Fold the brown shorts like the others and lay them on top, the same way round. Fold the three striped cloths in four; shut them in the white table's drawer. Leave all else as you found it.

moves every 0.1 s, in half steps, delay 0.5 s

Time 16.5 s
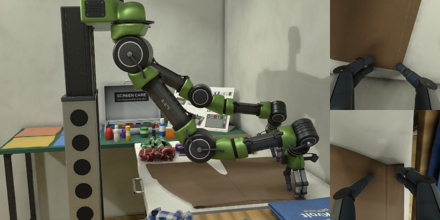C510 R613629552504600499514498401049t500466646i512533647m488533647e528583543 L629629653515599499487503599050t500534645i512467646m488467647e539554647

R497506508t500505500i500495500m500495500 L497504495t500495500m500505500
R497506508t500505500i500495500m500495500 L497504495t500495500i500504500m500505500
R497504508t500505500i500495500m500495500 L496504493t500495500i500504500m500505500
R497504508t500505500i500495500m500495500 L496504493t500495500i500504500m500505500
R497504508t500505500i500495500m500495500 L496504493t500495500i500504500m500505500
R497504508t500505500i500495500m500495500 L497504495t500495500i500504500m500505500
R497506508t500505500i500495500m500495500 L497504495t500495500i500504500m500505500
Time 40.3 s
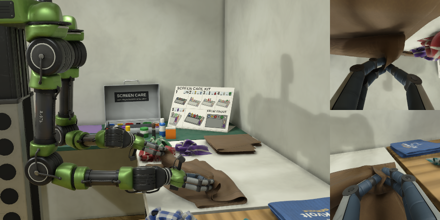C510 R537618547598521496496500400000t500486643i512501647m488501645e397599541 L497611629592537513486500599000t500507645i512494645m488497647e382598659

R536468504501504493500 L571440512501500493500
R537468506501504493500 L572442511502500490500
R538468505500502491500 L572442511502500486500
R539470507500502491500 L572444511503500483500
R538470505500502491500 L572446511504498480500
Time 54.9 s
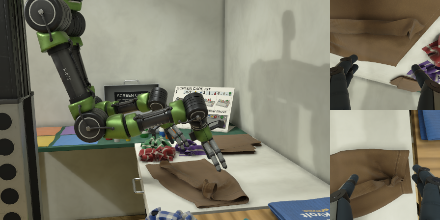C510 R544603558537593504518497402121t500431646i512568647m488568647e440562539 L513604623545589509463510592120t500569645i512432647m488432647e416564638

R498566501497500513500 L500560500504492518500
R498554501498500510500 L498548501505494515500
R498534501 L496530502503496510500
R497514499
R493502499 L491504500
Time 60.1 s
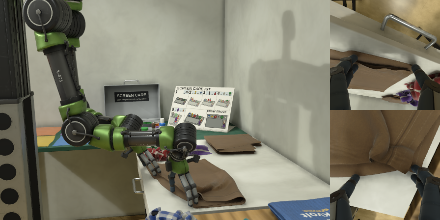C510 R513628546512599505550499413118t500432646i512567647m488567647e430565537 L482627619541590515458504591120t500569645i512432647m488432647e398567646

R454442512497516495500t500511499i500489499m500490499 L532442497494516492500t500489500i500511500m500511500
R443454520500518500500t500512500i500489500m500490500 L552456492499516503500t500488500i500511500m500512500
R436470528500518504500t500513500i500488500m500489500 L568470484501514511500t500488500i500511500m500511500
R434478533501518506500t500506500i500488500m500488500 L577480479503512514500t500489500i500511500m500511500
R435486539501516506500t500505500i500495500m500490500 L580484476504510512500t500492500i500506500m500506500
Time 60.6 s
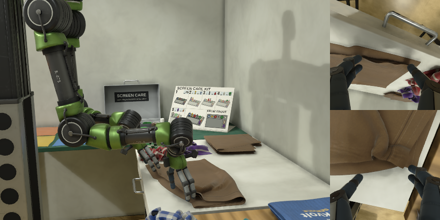C510 R511622545515599504547497412099t500442646i512558647m488559647e426566537 L482622618545589511462508592099t500558646i512443647m488443647e396567648

R435488544503514505500t500504500i500495500m500495500 L579486474504510512500t500498500i500502500m500502500
R435490548503514505500t500503500i500498500m500499500 L576488473504510512500t500494499i500505499m500505499
R435492553503514505500t500511499i500491499m500493499 L575490471504510512500t500483497i500514498m500514498
R439496557501514506500t500504500i500497500m500497500 L571494467502510513500t500495500i500503500m500503500
R443498560501514506500t500499500i500500501m500499500 L566496462501510515500t500505501i500498501m500498501
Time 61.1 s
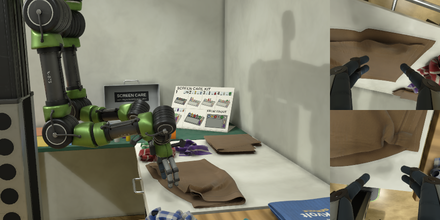C510 R500614550515599502535496406068t500457645i512541646m488543647e413567539 L495614616543590505471508595066t500542646i512458647m488459647e402567644

R447500564501512506500 L561500461501508515500i500494501m500494501
R451504567501510506500i500502500 L556502461501508515500
R455506572501510506500 L551504459500508513500
R458510572501508506500 L546508457500508513500
R462510575502508504500 L541510457500508513500
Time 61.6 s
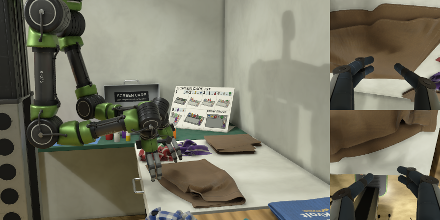C510 R486613561511599501525498403054t500465645i512535646m488536646e400567539 L510613610535594505478504597047t500530645i512467646m488467646e419563634

R466512575502508504500 L537512457500506513500
R470512566502508504500 L530510461499506512500
R478512554502506504500 L521508470498504510500
R486508534 L511506481
R493504517501502502500 L503502492
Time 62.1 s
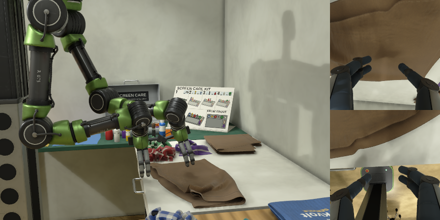C510 R477614575506600500518499402059t500461645i512538647m488538647e394566536 L522614601524597504483501599060t500539646i512462647m488462647e435555625

R496500506
hold
hold
hold
hold
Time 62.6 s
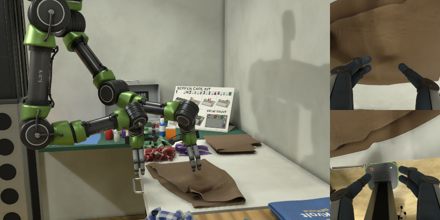C510 R472617586504600500514500401060t500461645i512538647m488538647e394566533 L527616594517598503486500599060t500539646i512462647m488462647e446545618

B501500500
B508501500
B520503501
B533504501
B543505502
B547506502
B546506502
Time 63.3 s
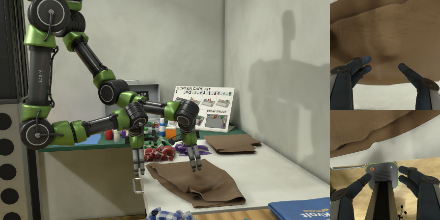C510 R472617586504600501513500401060t500461645i512538647m488538647e394566533 L527616594517598502486500599060t500539646i512462647m488462647e447545618

B539505501
B527504501
B512502501
hold
hold
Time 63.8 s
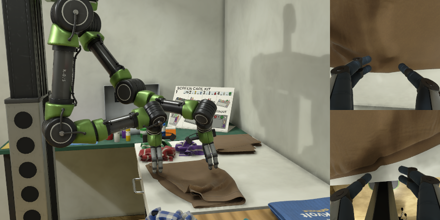C510 R492617592503600501514500401060t500461645i512538647m488538647e412566537 L547617600517599502486500599060t500539646i512462647m488462647e463545623

hold
hold
hold
hold
hold
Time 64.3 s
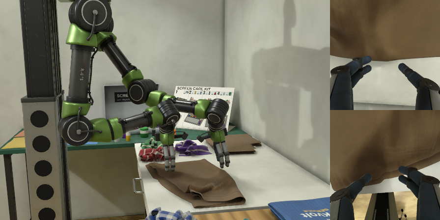C510 R501616595504600501514500401060t500461645i512538647m488538647e423566540 L555616603517598502486500599060t500539646i512462647m488462647e474546627

hold
hold
hold
hold
hold
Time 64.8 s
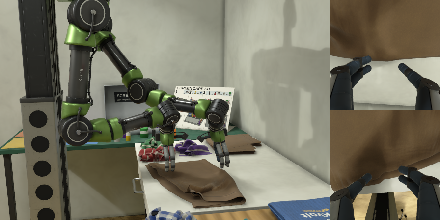C510 R501617595503600501514500401060t500461645i512538647m488538647e424566541 L556617603517599502486500599060t500539646i512462647m488462647e475545626

R500506500 L498506501498500501500
R500514500498500501500 L497512499499500503500
R502524499499500503500 L499524498498500505500
R504532498 L501530497497500508500
R505536497497500504500 L501536497496500509500
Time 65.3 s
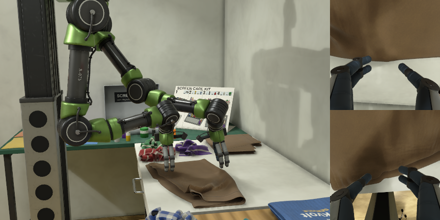C510 R501617595504600501514500401060t500461645i512538647m488538647e423566540 L556616603517598502486500599060t500539646i512462647m488462647e475545626

R507536496497500504500 L500536496496502509500
R506532499 L500532496496502509500
R504526498499500503500 L499524498
L497514499497500504500
hold
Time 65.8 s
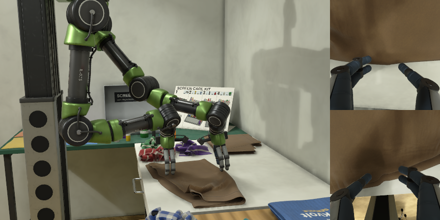C510 R502621595502600500514500401060t500461645i512538647m488538647e424566541 L556621602514599501486501599060t500539646i512462647m488462647e477543625

hold
Lm500499500
hold
hold
R498500501
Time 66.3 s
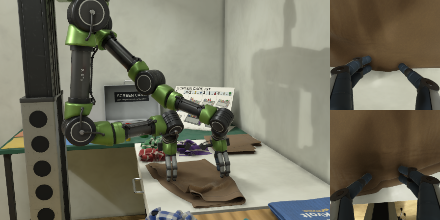C510 R503627594500600499514499401060t500461645i512538647m488538647e426566542 L556627601509600499486502599060t500539646i512462647m488463647e484536623

R498502501 L498502501
R498506501 Lm500498500
R498506501 L498502501
R499508503 L496502502
R499506503
R498508501 L497504504m500500501
R498508501
R498506501
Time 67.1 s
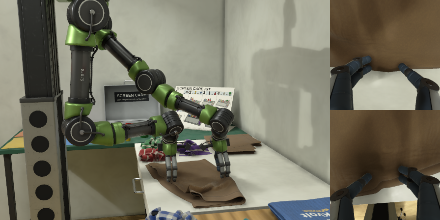C510 R503627594500600499514499401060t500461645i512538647m488538647e426566542 L556627601509600498486503599060t500539646i512462647m488462646e484535622

R498504501t500499501
L498502501m500502500
hold
Ri500500501
Lm500502500
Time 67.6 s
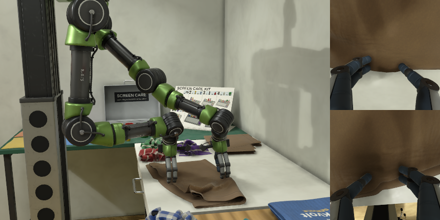C510 R503628594500600499514499401060t500461645i512538646m488538647e427566542 L556628601509600498486503599061t500539646i512462647m488460647e485534622

hold
Rt500498500 Lt500500499
Lm500502500
hold
L497502504
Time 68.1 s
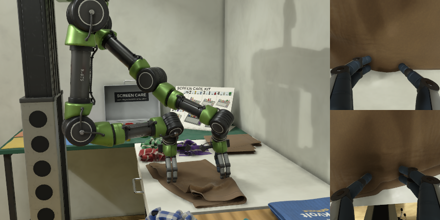C510 R503628594500600499514499401059t500462646i512538647m488538647e427566542 L556628601509600499486503599060t500539646i512462647m488461647e486533622

hold
Rm500501500 L497502504t500500501m500503500
R498504501 L497502504
L497504504
hold
Li500499500m500503499
hold
Rm500499500
Lm500502500
hold
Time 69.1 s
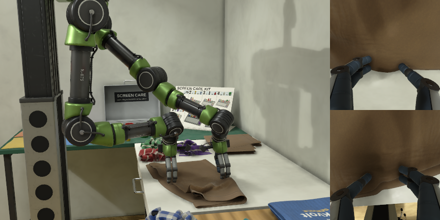C510 R503628594500600499514499401060t500461645i512538647m488538647e427566542 L556628601509600498486503599060t500539646i512462647m488462647e486533622

hold
Rt500504500i500495500m500495500 Lt500495500i500504500m500506500
Rt500505500 Li500505500m500505500
Ri500495500m500495500
Rt500505500i500495500m500495500 Lt500495499i500505500m500505500
Rt500505500i500495500m500495500 L496504502t500495500i500505500
R497506499t500505500i500495500m500495500 Lt500495500m500505500
Rt500505500i500495500m500495500 Lt500495500i500504500m500505500
Rt500505500i500495500m500495500 Lt500495500i500504500
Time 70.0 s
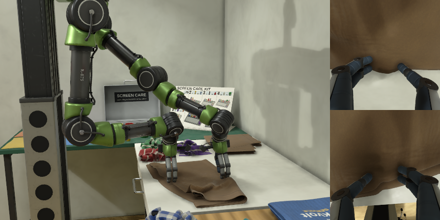C510 R503628594500600499514499401055t500463645i512536647m488535647e427566542 L556628601509600498486503599054t500536646i512465646m488465646e487532621

Rt500505500i500495500m500495500 Lt500495500i500504500m500505500
Rt500505500i500495500m500495500 Lt500495500i500504500
R496504500t500505500i500495500m500495500 Lt500495500i500504500m500505500
Rt500505500i500495500m500494500 Lt500495500i500504500m500505500
R496506500t500505500i500495500m500494500 Lt500495500i500504500
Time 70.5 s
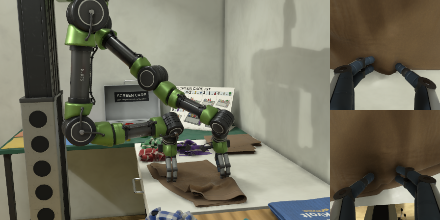C510 R503628594500600499514499401046t500467646i512532647m488529647e427566542 L556628601509600498486503599046t500531645i512469646m488468646e487531621

Rt500505500i500495500m500494500 L495502503t500495500i500499501m500505500
Rt500505500i500495500m500494500 Lt500495500m500505500
Rt500505500i500495500m500494500 Lt500495500m500505500
Rt500505500i500495500m500494500 L496504504t500495500i500498500m500506500
Rt500505500i500495500m500493499 Lt500494500
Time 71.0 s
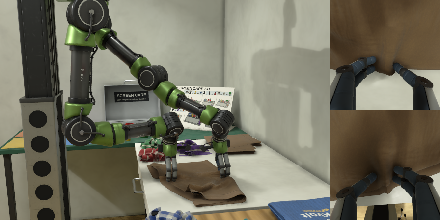C510 R503628594500600499514499401035t500473646i512527647m488523647e427566542 L557628601509600498486503599037t500526646i512473646m488472647e487531621

Rt500505500i500495500m500493499 Lm500506499
Rt500506500i500495500m500493499 Lt500494499m500507499
Ri500495500m500494500 Lt500494499
Rt500506500i500495500m500494500 Lt500494500m500506500
Rt500506500i500495500m500494500 Lt500499500m500506500
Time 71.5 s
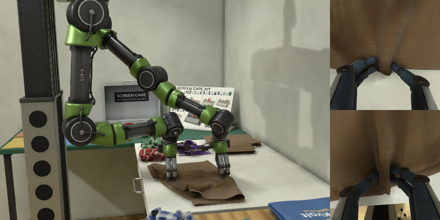C510 R503628594500600499514499401023t500478646i512521647m488516647e427566542 L556628601509600498486503599030t500520646i512473646m488474647e487532621

R497506499t500501500i500494500m500493499
R497506499i500494500m500492499 Lm500507499
R497506499i500493499m500492498 L496504502t500490496i500505499m500508497
Ri500493499m500497498 Lt500478489i500515496m500517493
Ri500493499 Lt500468482i500523493m500526489
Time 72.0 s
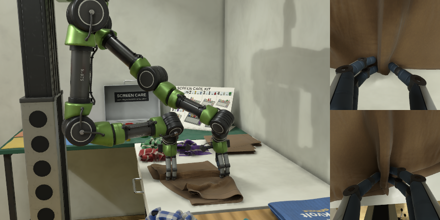C510 R503628594501600499514499401012t500484646i512516647m488510648e427566542 L556628601509600499486503599023t500515646i512472646m488478647e487532621

R496504502i500493499m500498499 Lt500474484i500521493m500524489
Rt500509497i500494497m500493497 Lt500479488m500523490
Rt500521490i500485492m500483492 Li500518494
Rt500531482i500476487m500475486 L497502504
Rt500532481i500475486m500473485 Li500519493m500524489
R496506500t500530482 Lt500480487
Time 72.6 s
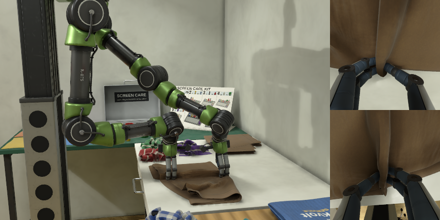C510 R503628594500600499514499401009t500483646i512511647m488507647e427566542 L556629601509600499486503599005t500504640i512480644m488484645e487531621

hold
hold
hold
hold
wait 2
R496506502
